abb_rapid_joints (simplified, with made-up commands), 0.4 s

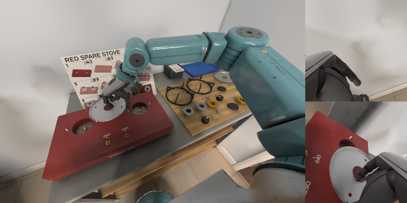R joints 114 29 -96 105 94 -55 11, 489 -15 961, -3 -7 -100, 41 91 -7, 31, tips 16 16 124, 15 79 125, 7 45 63. L joints 133 80 -110 94 77 -69 34, 543 513 1007, 0 0 -100, -95 -31 0, 10, tips 15 -29 124, 16 -65 125, 6 -43 74. Torso joints 219. Base. Head -23 46. Camera 180 -31 1274, 64 -27 -72, -39 -92 0
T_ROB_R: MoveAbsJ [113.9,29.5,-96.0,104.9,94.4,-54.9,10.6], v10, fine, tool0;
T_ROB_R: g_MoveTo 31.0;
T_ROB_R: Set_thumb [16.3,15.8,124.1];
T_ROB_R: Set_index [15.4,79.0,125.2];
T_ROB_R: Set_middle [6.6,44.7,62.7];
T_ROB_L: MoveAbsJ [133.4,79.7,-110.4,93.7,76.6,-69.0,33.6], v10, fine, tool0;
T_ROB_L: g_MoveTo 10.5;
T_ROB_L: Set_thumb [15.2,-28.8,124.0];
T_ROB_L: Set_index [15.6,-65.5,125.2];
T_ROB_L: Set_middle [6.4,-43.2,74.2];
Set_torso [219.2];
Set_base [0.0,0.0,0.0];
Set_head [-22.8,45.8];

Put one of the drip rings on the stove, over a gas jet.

T_ROB_R: MoveAbsJ [109.0,11.3,-90.8,83.2,105.2,-58.9,-15.1], v300, fine, tool0;
T_ROB_R: g_MoveTo 15.6;
T_ROB_R: Set_thumb [18.0,38.8,119.1];
T_ROB_R: Set_index [17.2,54.2,120.1];
T_ROB_R: Set_middle [6.6,44.7,62.6];
T_ROB_L: MoveAbsJ [133.3,79.7,-110.4,93.7,76.6,-68.9,33.6], v10, fine, tool0;
T_ROB_L: g_MoveTo 10.8;
T_ROB_L: Set_thumb [15.0,-29.0,123.9];
T_ROB_L: Set_index [15.6,-65.9,125.4];
T_ROB_L: Set_middle [6.3,-43.3,74.1];
Set_base [0.0,-0.1,0.0];
Set_head [-22.7,45.8];
